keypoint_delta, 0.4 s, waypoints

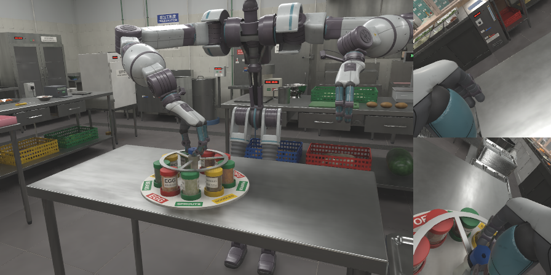R -54 313 1042, 0 100 1, 78 1 -63, 28, tips 22 33 153, 30 84 154, 5 79 154. L 429 196 1000, 0 100 0, 38 1 92, 75, tips 21 -11 153, 30 -105 155, 6 -106 155. Base. Camera 445, -1 25 97, 100 3 0

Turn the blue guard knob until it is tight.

R500499500520500495479499499t502534488i499476492m501490495 L500500499502501505498501497t500500500i500500500m500500500 B500500500
